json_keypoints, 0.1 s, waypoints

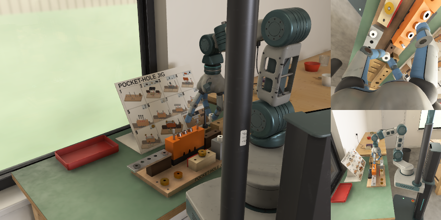R 435 -28 150, 0 -1 -100, 99 14 0, 15, tips 0 -16 157, 102 0 154, 0 18 157, -106 0 152. Base. Camera -545 455 609, 89 -27 -37, -31 -95 -4
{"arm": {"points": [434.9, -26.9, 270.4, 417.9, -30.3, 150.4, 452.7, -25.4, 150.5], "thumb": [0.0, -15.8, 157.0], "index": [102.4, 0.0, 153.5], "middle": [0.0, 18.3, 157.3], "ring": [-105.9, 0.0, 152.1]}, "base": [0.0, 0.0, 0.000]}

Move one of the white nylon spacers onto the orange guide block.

{"arm": {"points": [444.0, 21.3, 280.1, 432.9, 20.0, 160.2, 453.4, 22.9, 160.0], "thumb": [0.0, -6.0, 152.0], "index": [98.3, 0.0, 155.4], "middle": [0.0, 3.0, 149.5], "ring": [-103.5, 0.0, 153.1]}, "base": [0.1, 0.0, 0.001]}
